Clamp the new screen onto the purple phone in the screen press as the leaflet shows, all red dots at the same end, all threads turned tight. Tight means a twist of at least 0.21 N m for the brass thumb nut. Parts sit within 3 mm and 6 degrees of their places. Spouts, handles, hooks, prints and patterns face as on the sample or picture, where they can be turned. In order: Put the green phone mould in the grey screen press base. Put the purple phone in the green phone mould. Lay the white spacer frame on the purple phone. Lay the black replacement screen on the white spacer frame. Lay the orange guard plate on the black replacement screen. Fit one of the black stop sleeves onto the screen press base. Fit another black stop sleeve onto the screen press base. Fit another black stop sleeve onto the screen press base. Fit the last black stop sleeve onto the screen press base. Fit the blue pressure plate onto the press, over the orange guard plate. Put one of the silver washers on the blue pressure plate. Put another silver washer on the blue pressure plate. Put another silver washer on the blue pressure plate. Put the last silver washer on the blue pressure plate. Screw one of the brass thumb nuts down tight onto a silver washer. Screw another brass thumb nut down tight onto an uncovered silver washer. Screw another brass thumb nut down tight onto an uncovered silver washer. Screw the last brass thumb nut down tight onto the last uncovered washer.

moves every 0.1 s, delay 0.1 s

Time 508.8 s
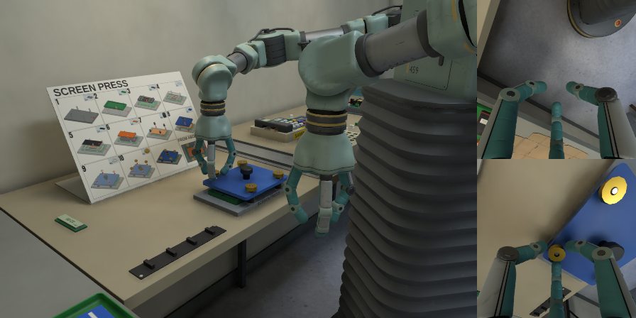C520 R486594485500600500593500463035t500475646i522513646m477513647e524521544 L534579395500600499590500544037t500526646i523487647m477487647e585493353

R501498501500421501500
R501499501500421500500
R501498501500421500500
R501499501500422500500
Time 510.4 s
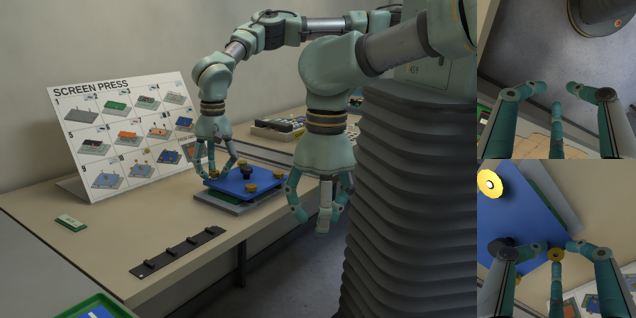C520 R486594485500600500403500522035t500475646i522513646m477513647e523510541 L534579395500600499590500544037t500526646i523487647m477487647e585493353

R502499501500459500500
hold
R501498501500491500500
hold
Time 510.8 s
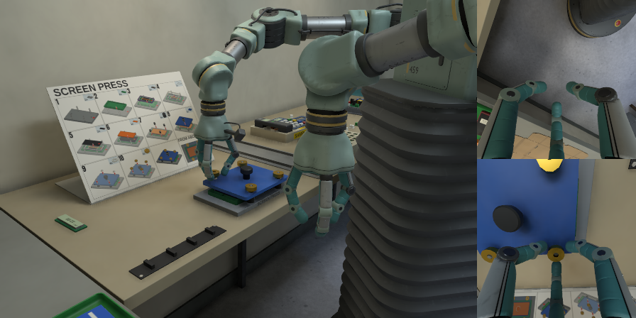C520 R486594485500600500405500469035t500475646i522513646m477513647e523509540 L534579395500600499590500544037t500526646i523487647m477487647e585493353

hold
hold
Rt500505500i496498500m504497500
hold
Rt500505500i496498500m504497500
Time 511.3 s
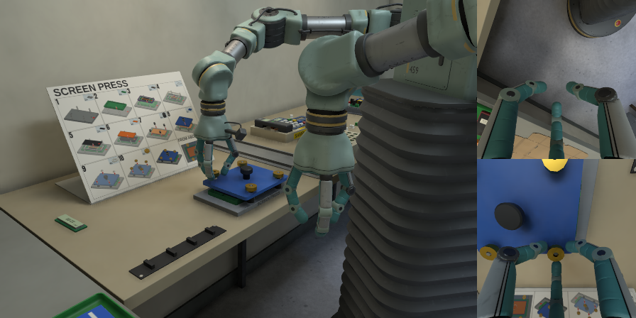C520 R486594485500600500405499468031t500477647i520512646m479512647e523508540 L534579395500600499590500544037t500526646i523487647m477487647e585493353

Rt500505500i496497500m505498500
Rt500499500i496497500m505498500
Rt500499500i496497500m502499500
Rt500505498i496497498m505497498
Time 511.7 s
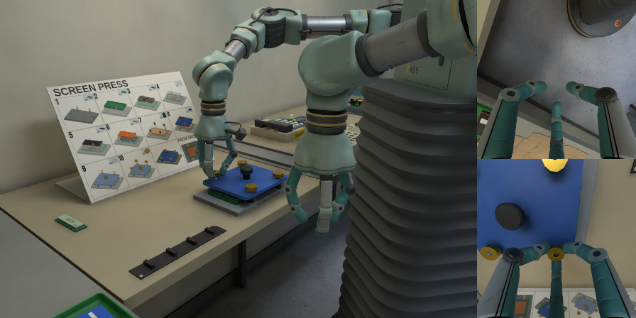C520 R486594485500600500405499468024t500479647i517510647m483510647e523508540 L534579395500600499590500544037t500526646i523487647m477487647e585493353

Rt500510497i491495495m510494495
Rt500510496
Ri491495495m510495495
R501499501500508500500
R501499501500523500500i491494495m510494495
R501499501500542500500
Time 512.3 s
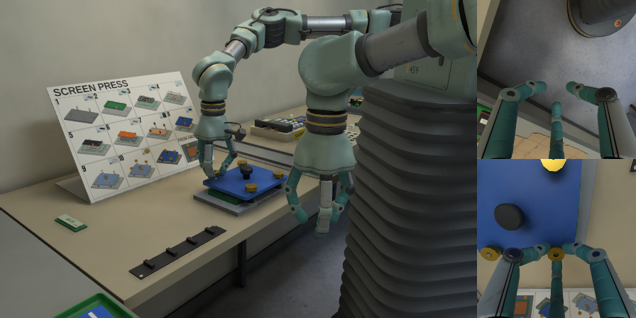C520 R486594485500600500403500475021t500481646i516509646m484510647e523509540 L534579395500600499590500544037t500526646i523487647m477487647e585493353

R501499501499558500500i490494495
R501499501499570500500t500509496m510493494e500511501
R501499501499575500500i489494495
R501499501500578500500m510492494
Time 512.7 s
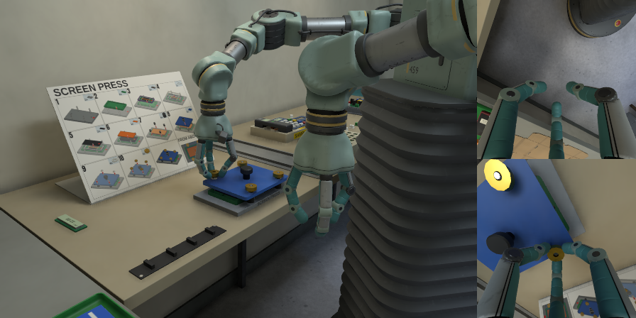C520 R486594485500600500405500531021t500481646i516509646m484510646e523510541 L534579395500600499590500544037t500526646i523487647m477487647e585493353

R501499501500579500500t500510496i488494494m511492494
R501499501500579500500i488493493m512491493
R501499501500579500500t500511495m513491493
R501499501499579500500
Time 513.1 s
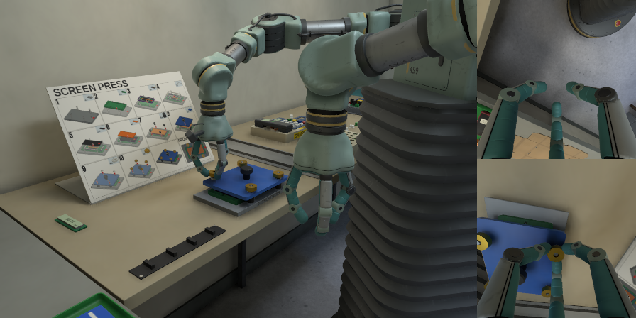C520 R486594485500600500471500596021t500481646i515510646m484510646e523513542 L534579395500600499590500544037t500526646i523487647m477487647e585493353

R501498501499580500500
R501498501500580500500
R501499500500580500500
R500499500500579500500
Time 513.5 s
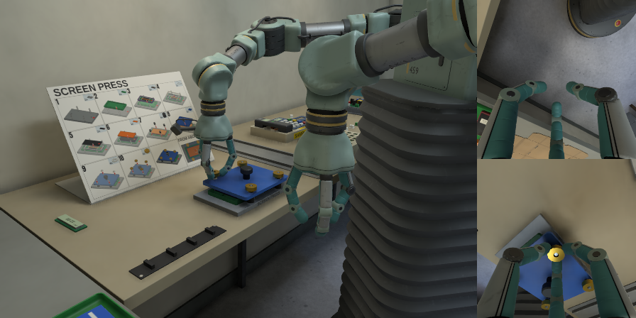C520 R486594485500600500544500590021t500481646i515510646m484510646e524515543 L534579395500600499590500544037t500526646i523487647m477487647e585493353

R500498500500579500500e502515500
R500498501500579500500
R500499501500579500500
R500499501500579500500
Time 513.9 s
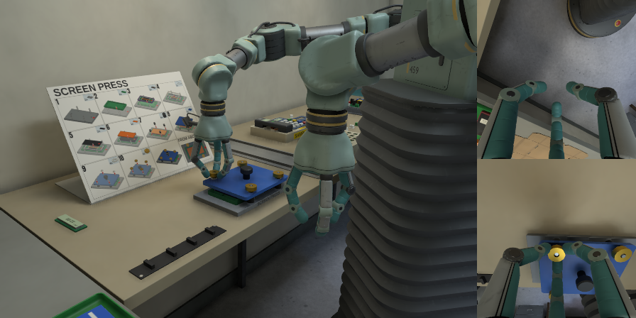C520 R486594485500600500599500516021t500482646i516510646m485511646e524520543 L534579395500600499590500544037t500526646i523487647m477487647e585493353

R500498501500579500500
R501498501500580500500
R501498501500580500500
R501498501500580500500
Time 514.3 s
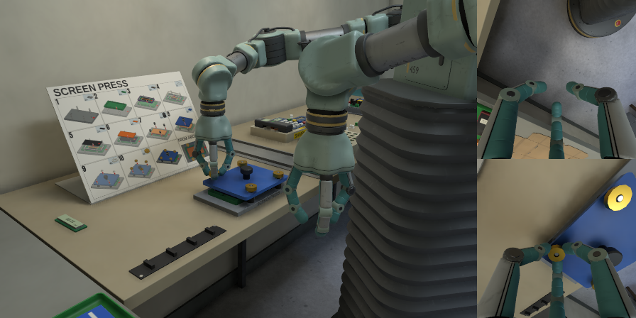C520 R486594485500600500576500436021t500482646i516510646m485511646e525523544 L534579395500600499590500544037t500526646i523487647m477487647e584493353

R501499501500579500500
R501499501500579500500i486493493m511490493
R501499501500579500500
R501499501500575500500
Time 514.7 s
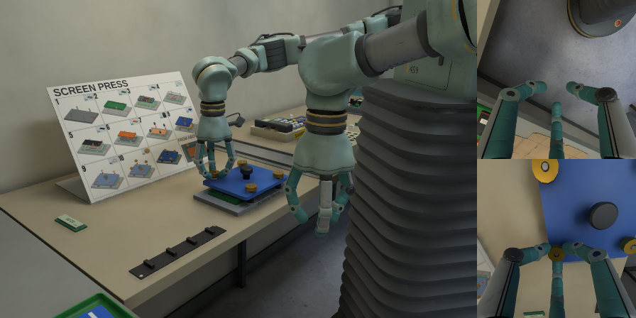C520 R486594485500600500512500401021t500481646i516510646m485510646e525527544 L534579395500600499590500544037t500526646i523487647m477487647e584493353

R501499501500567500500
R501498501500551500500
R501498501500531500500
hold
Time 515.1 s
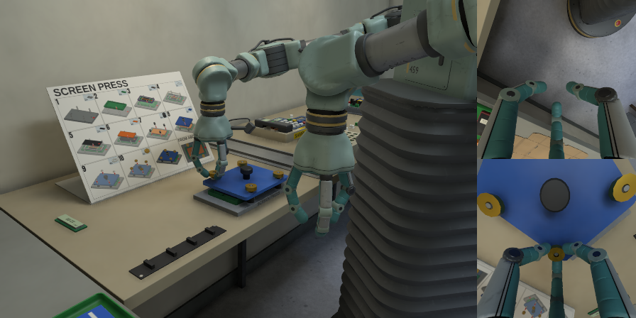C520 R486594485500600500446500416021t500481646i516510646m485510646e526531544 L534579395500600499590500544037t500526646i523487647m477487647e584493353

hold
hold
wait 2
R501498501500498501500t500506498i493497497m506495497
R501498501500494501500t500499500i500499500m501500500
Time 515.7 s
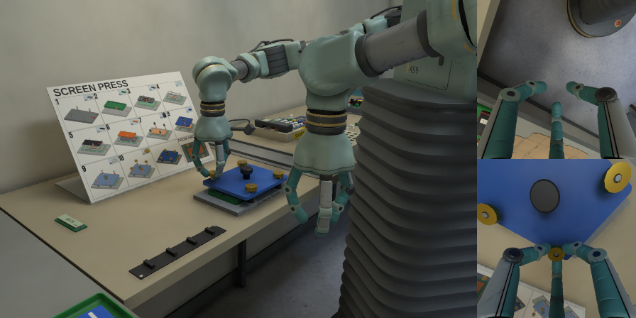C520 R486594485500600500440500420021t500481646i516510646m485510646e526531544 L534579395500600499590500544037t500526646i523487647m477487647e584493353

R501498501500482501500t500499500i501501500m499501500
R501499501500467500500t500498500i502501500m498501500
R501499502500449500500t500497500i503502500m497502500
R501499502500435500500t500497500i504501500m497502500
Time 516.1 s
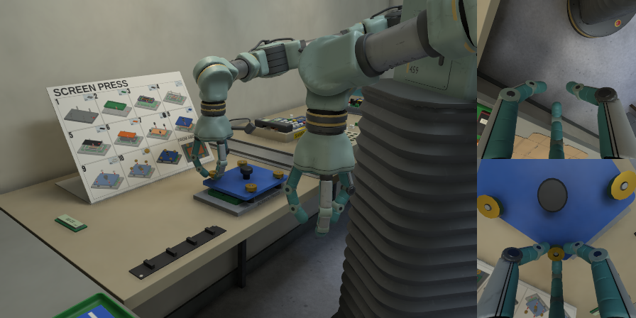C520 R486594485499600500453500412025t500479647i517511646m483511646e526530544 L534579395500600499590500544037t500526646i523487647m477487647e585493353

R501499502500427500500t500497500i503501500
R501498501500423500500m498501500
R501499501500422500500i501501500m498500500
R501498501500422500500i501500500m498500500
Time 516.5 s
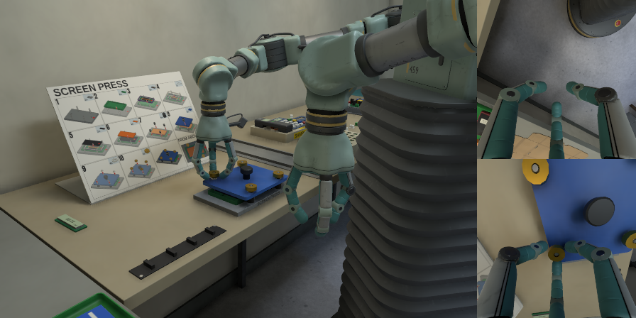C520 R486594485500600500524500403032t500475647i521512646m480513646e525526544 L534579395500600499590500544037t500526646i523487647m477487647e584493353

R501499501500422500500i501500500
R501498501500421500500
R501499502500421500500
R501498501500421501500t500499500
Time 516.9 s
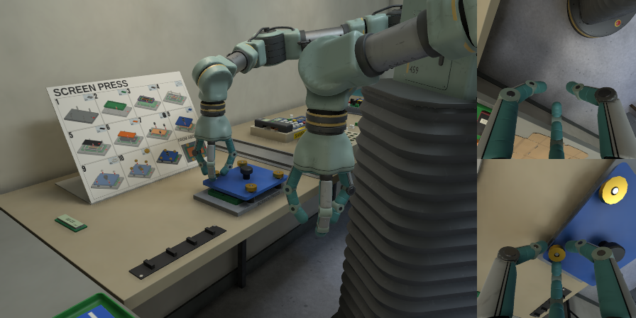C520 R486594485500600500593500463034t500475647i522513646m478513647e524520544 L534579395500600499590500544037t500526646i523487647m477487647e584493353

R501499501500421501500e499493496
R501498501500421501500
R502499501500422500500
R501499501500422500500
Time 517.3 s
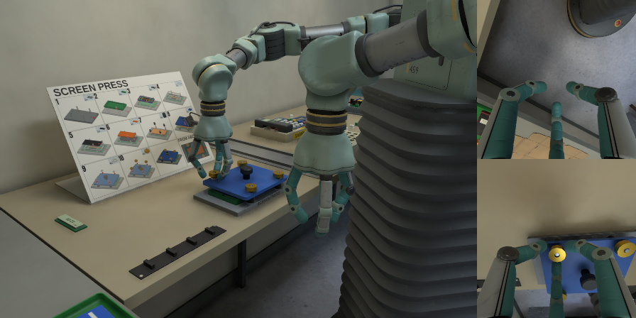C520 R486594485500600500593501536035t500474647i522513646m478513647e524518543 L534579395500600499590500544037t500526646i523487647m477487647e584493353

R501498501500422500500
R501499501500421500500
R501499501500421501500
R501498501500421501500
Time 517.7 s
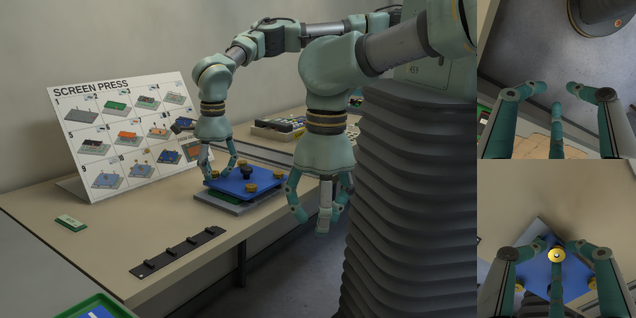C520 R486594485500600500524500597035t500474647i522513646m478513647e524514542 L534579395500600499590500544037t500526646i523487647m477487647e585493353

R501498502500421500500
R501498502500421500500
R501499502500422500500
R501499501500422501500
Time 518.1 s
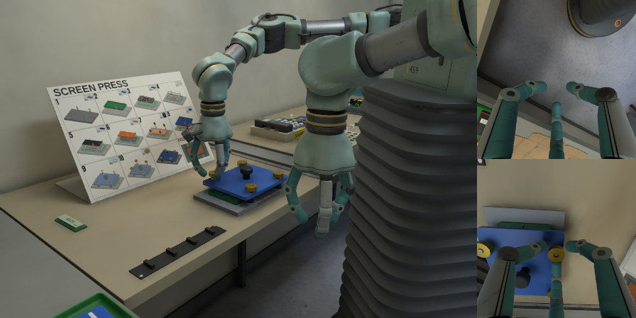C520 R486594485500600500452500588035t500474647i522513646m478513647e523512542 L534579395500600499590500544037t500526646i523487647m477487647e585493353

R501499501500421501500
R501498501500422500500
R501498501500429500500
R501499501500440500500
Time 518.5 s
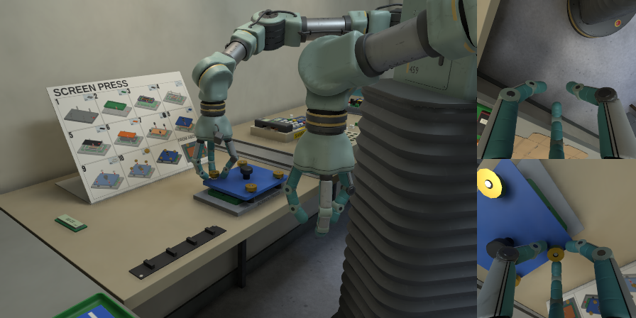C520 R486594485500600500402500522035t500474647i522513646m478513647e523510541 L534579395500600499590500544037t500526646i523487647m477487647e585493353

R502499501500460500500
R502499501500478500500
hold
hold
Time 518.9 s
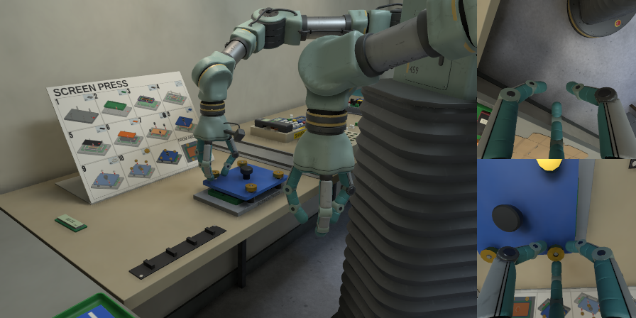C520 R486594485500600500405500469035t500474647i522513646m478513647e523509540 L534579395500600499590500544037t500526646i523487647m477487647e584493353

hold
hold
Rt500505500i497498500m503498500
Ri496498500m504497500
Rt500505500i496498500
